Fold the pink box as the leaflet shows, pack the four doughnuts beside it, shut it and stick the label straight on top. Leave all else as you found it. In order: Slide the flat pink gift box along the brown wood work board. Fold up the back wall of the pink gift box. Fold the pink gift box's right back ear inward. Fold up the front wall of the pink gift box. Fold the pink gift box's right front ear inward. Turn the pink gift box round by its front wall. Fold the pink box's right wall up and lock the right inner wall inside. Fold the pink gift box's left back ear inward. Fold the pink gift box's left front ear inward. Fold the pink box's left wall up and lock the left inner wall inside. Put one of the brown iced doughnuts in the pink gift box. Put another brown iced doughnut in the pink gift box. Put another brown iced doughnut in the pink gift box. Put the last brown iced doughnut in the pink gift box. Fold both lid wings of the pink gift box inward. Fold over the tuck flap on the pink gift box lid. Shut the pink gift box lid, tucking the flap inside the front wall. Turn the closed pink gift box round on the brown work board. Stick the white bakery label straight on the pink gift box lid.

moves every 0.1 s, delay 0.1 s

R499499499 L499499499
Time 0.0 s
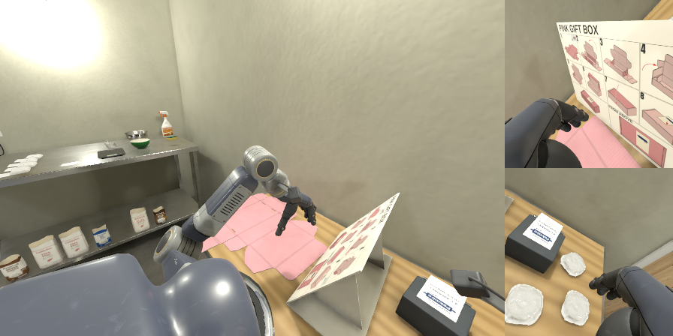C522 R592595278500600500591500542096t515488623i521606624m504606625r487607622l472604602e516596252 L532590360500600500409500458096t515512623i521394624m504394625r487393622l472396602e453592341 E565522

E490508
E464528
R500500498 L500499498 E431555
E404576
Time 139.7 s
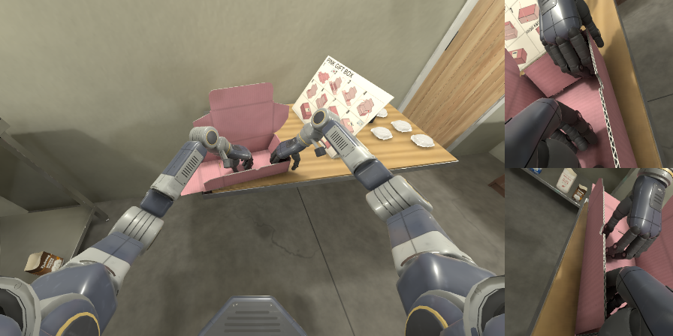C549 R533642375506600500400506501052t515515624i522585625m504579625r487582621l473581609e579591306 L490644373500600501414500449025t515473625i521433625m504433625r488432622l472430609e430610296 E500549

R497500512500484500500t501511498i500496500m500497499r500499500
R495500509501487499500t501523495i500491499m500494498r500497500
R492501505502493496500t503535489i499483498m500490498r500495500 Li499500500
R494503502501497494500t502524492i499488498 Lt499506501
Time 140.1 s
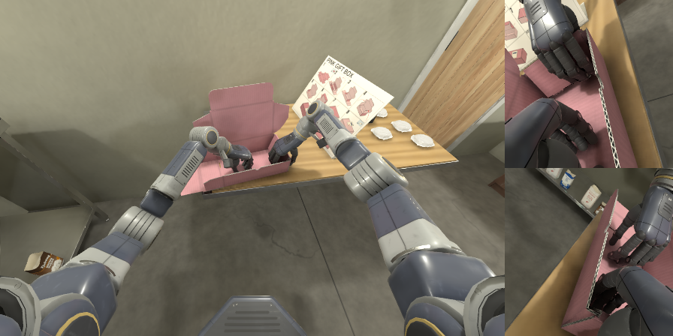C549 R532642379506600501402506479036t516526623i521577625m504577624r487581621l473579609e565582314 L490644373500600501414500450025t515473625i521433625m504433625r488432622l472430609e431610296 E500549

R494502500501499496500t502527490i500487497m500489498r500495500l500497500
R495501500t501527490i500488497m500490498r500495500l500492500
R496501500500500499500t501529488i500488497m500490498r500495499l500492500 Lt500504500
R496501500500500500500t501530487i500487497m501489498r500495499l500493500 Li501499500
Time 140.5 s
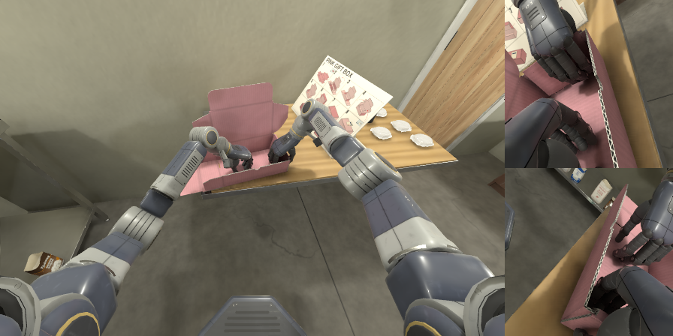C549 R532643380513599503404513477020t517533622i521568624m504569624r487575621l473575609e562580315 L489644373499600501414500450026t514474625i520434625m504433625r488432622l472430609e430610296 E500549

R496502500500500502500t501531486i500487496m501489497r500496499
R498502500499500503500t501532485i499486496m501488497r500496500l500497500 Lt501503501
R499501500499500504500t501533484i499485496m500488496
R499501500499501504500i499484495m500487495r500497500 Lt501502501
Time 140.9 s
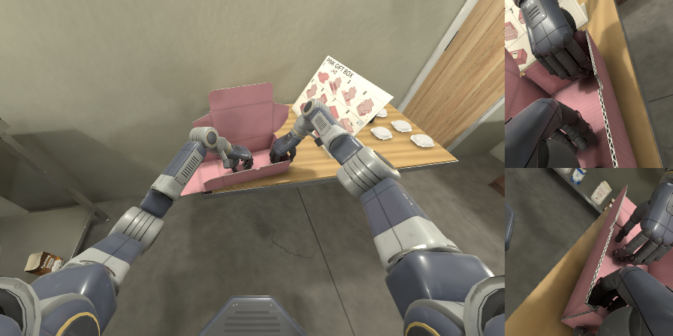C549 R533643380511599503404511476017t518535622i521567624m504568625r487569620l473568609e561579315 L490644373500600501414501449026t515474624i521433625m504433625r488432622l472430609e430611296 E500549

R498501499499501505500t501533483r501496500
R498500499499501504500i499482494m500486495
R497500499500501504500t502533482r500495499 Lt500502501m500501500
R497500499 Li500501501
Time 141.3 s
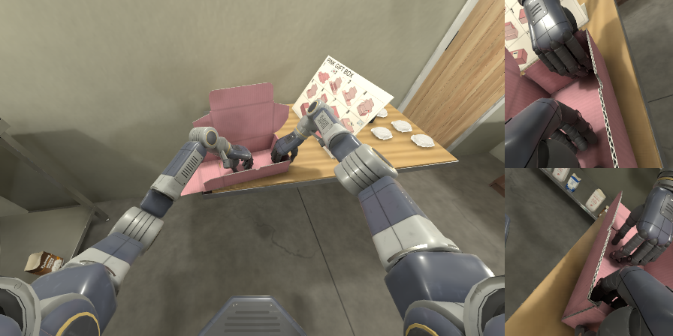C549 R533642380505600501403505476016t517537622i520567624m504568625r488569621l473567609e559578315 L490644373500600501414501449026t515474624i521433625m504433625r488432622l472430609e430611296 E500549

R497500499
Rm501486494r501494498 Lt500501501
hold
Lm500499500
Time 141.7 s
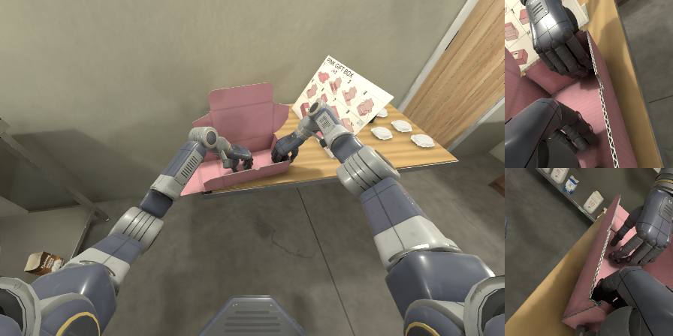C549 R533642380503600502403504477015t516537622i520566624m503568625r488568621l473567609e561579315 L490644373501600501414501449025t515474624i521433626m504434625r488432622l472430609e430611296 E500549

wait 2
Lt500500501
Rt502532483r500495499 Li499500500
Li499500499
hold
L498507498
L499497498i501500500
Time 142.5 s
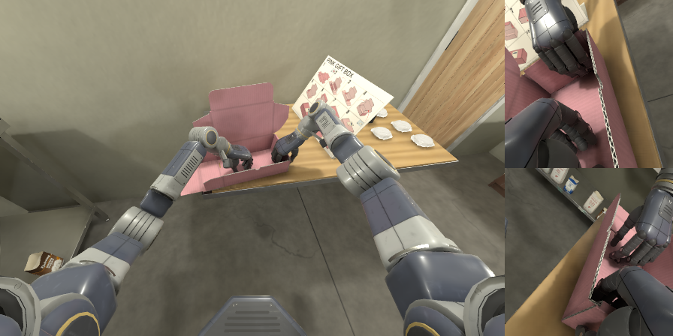C549 R533642380503600502403504477015t516537622i520566624m503567625r487568621l473567609e561579315 L489644373500600500414500449024t515472625i520433625m504433625r488432622l472430609e430610296 E500549

R497500497499502501500 L499491498
R498501490499505500500 L498490497
R500500482500507500500t501530484i501479492m501482493r501494498l500496500 Lt500500499
R500500475500509500500e541528477 L500498497
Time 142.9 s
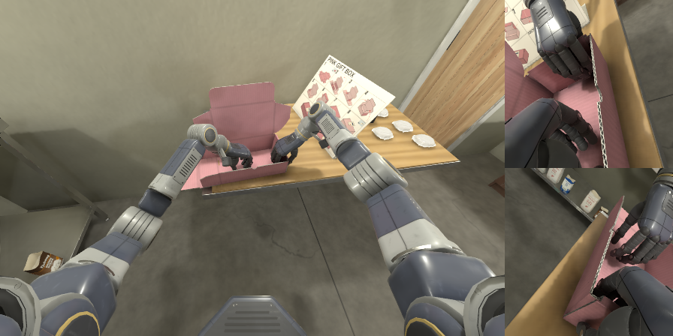C549 R533642377503600500402503480011t517540621i520566624m503567625r487567621l473567609e567582312 L489642371500600500414500449025t515474625i521433625m504433625r488432622l472430609e430610295 E500549

R498500473500511500500e537525475 L499499497
R496500471500512500500
R495500471500512501500t500530484i498481493l500498500 L498500498
R496500475500510501500 L498500498
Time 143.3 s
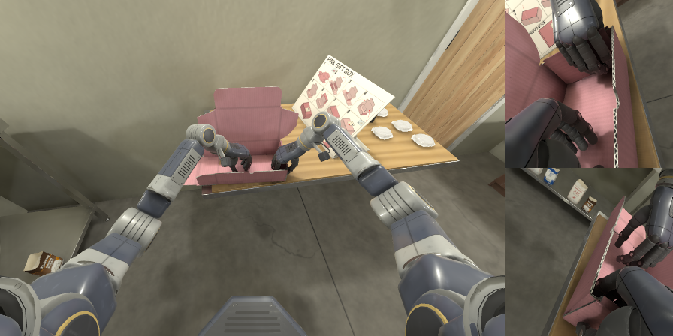C549 R531642366503600500400503497010t517540621i522565624m503565625r488565621l473564609e583594301 L489641371500600500414500449025t515473624i521433625m504433625r488432622l472430609e429611294 E500549

R497500482500507500500 L498502498
R498500490500504500500 L499512498
L499519499
Rt499529485i500480493r500496499 L500514499
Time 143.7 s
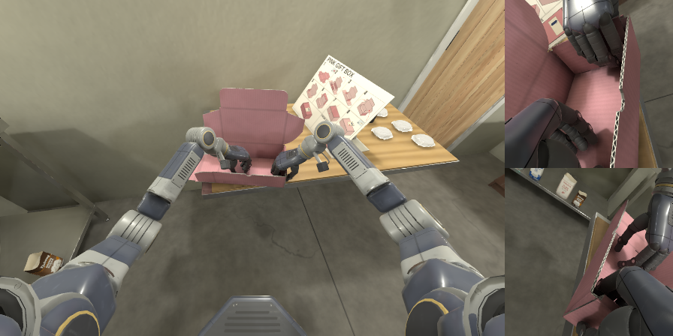C549 R530642360503600500400503506010t517540621i520565624m503565625r488565620l472563609e588601294 L488644371501600500414501449026t515474624i521433625m504433625r488432622l472430609e429612294 E500549

hold
hold
R500500500500500501500
R501499500500500506500
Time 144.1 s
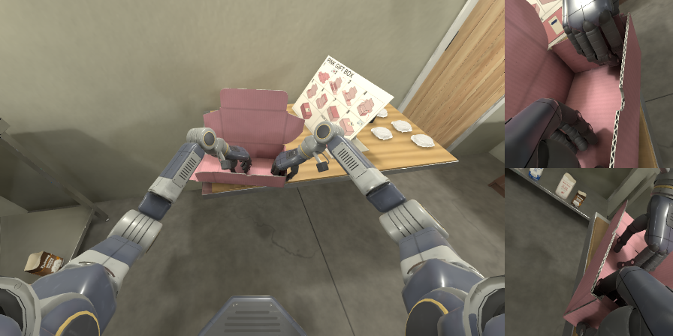C549 R530642360502600500400502506010t517540621i521565625m503565625r488565621l472563609e588601295 L488644372500600501414500449026t516474624i521434625m504433625r488432622l472430609e430612295 E500549

R503497500501500511500 Lt499498500
R504496500502500513500 Lt498498501
R503495500502500513500 Li499499501
R502494500501500509500t499527485m502483491r500494498l502498499
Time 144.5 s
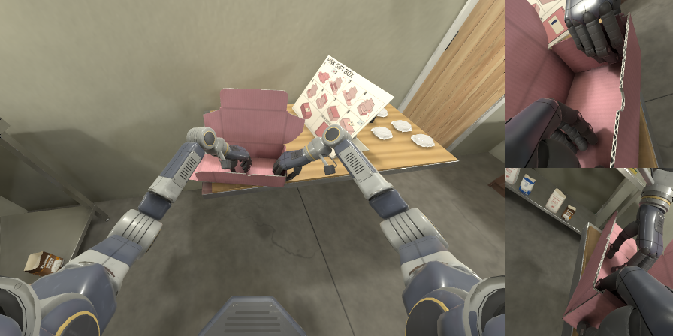C549 R531642360487599501401487506009t516541621i521565625m503565626r488565621l472564610e589604291 L488644371500600500414500449026t516474624i521434625m504433625r488432622l472430609e430611295 E500549

R501495501500500502500 Lt498498500
R499497501500500493500t499527486i499480492l502496499 Li500499500
R498499501500501487500e502487510
R498498500500501490500m500484492l501498500
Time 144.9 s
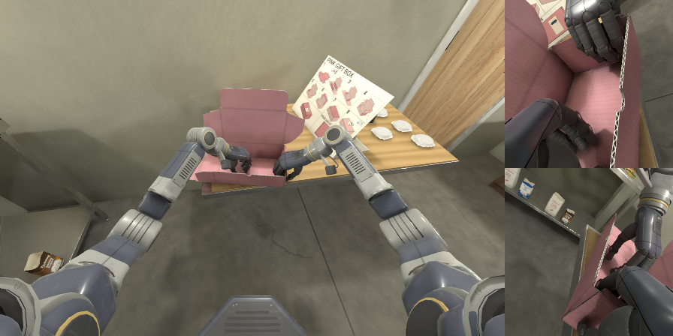C549 R531642360490599501401490505009t516541621i521565625m505564625r487564621l473563609e589605291 L488644371500600500414500449025t515474625i521434625m504433625r488432622l472430609e430611295 E500549

R500499500 Lt498498500i500499500
Rt500531484i499480493m500483493l500499500
hold
Rt499524489i499485495m500487495r500497499
R500499501500502499500t499508497i500495498m500496498r500499500l501500500
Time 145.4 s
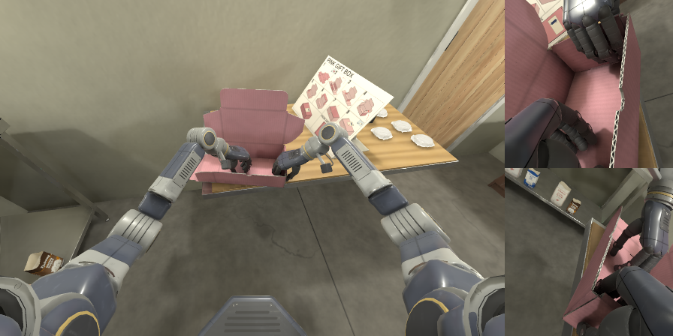C549 R531642360496600501400496506008t516540622i521564625m505563625r487563620l473562609e589602293 L488644372500600500414500449025t515473625i521433625m504433625r488432622l472430609e430611295 E500549

R499499502499504497500t500499500i500501500m500501500r500501500l500501500
R499499502499505496500t500498499i500502499m500502499r500502500l500502500 Li501499500
R499500502500505496500t500498499i500503500m500502499r500503500l500503500
R499500503500505496500t500498499i500503500m500503499r500503500l500504500 Lt497498499
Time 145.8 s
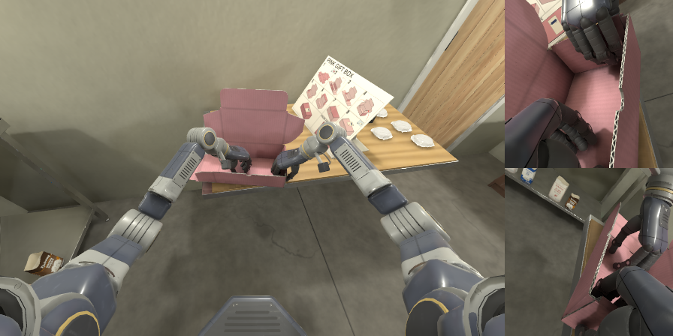C549 R530642361499600500401499510015t516536623i521566625m505566625r487566621l474564609e589602294 L488644372500600500414500449025t515473625i521433625m504433625r488432622l472430609e430611295 E500549

R499500503500505496500t499490501i500507501m500505500r500506500l499509500
Rt499487501m499506500r500506500l499507500
R500501500t499490501i500503500r501506500 Lt497497500i500500501
Rt500495501i500498500m499503501 L499512499500501500500
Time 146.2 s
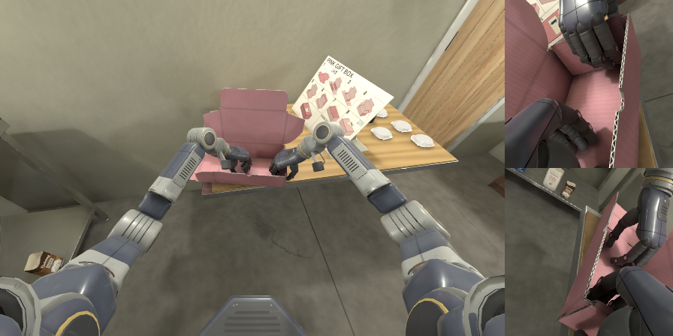C549 R530641362504600500401504516030t515527623i521573625m505573625r487573621l473572609e589601294 L488644372500600500414500449026t515474624i522433625m504433625r488432622l472430609e430612295 E500549

Rt500499501i500497500r500501500
Ri500497500m499500501r500497500
Ri500497500m500497500r500496500 Lt497496500i499499500
Rm500496499
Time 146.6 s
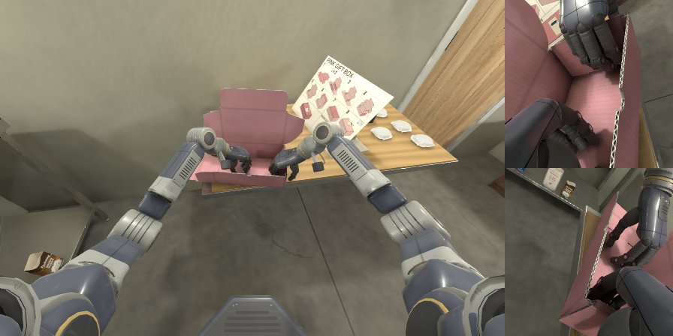C549 R530642362504600500401504516036t515523624i521573626m504575626r488575621l473573609e589601294 L488644372500600501414501450026t515474624i521434626m504433625r488432622l472430609e430612295 E500549

R500501500i500497499
R500502500m500498500r500498501
Rm500498500
Ri500498500r500499500
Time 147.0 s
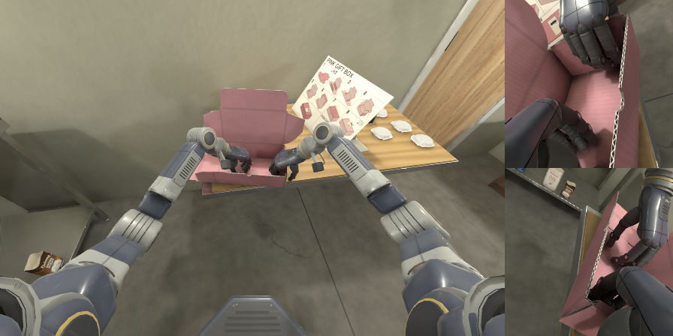C549 R530642362504600500401504516033t515523624i521570625m504572625r488572621l473573609e589601294 L488644372500600500414500450025t515473625i521433626m504433625r488432622l472430609e430611295 E500549

Rm501498500
Ri500499500
R501501509
R503501523500499500500 Lt496496499
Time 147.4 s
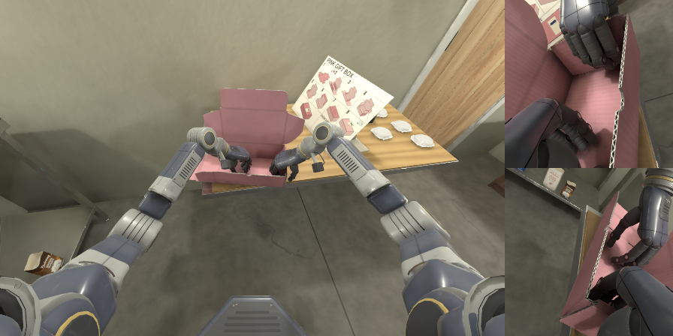C549 R530642362504600500401504516032t515523624i521569625m504571625r488571622l473573609e589601294 L488644372500600500414500450025t515473625i521433625m504433625r488432622l472430609e430611295 E500549

R504502534500498501500i500500501 Li501500500
R504503537500498501500 L499512499
R503502529500498501500t500505500i500501500m499499500r500495500l500495500
R501500514
